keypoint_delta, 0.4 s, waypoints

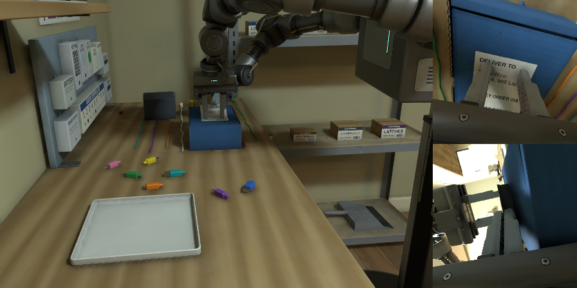R -12 281 1161, -19 12 -98, -1 99 12, 2. L -12 288 1075, -1 99 14, -100 0 -8, 34. Base. Camera 371, -1 33 94, 100 2 0

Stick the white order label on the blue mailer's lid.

R500502501499485498499509501 L500503499495501501504501500 B500500500
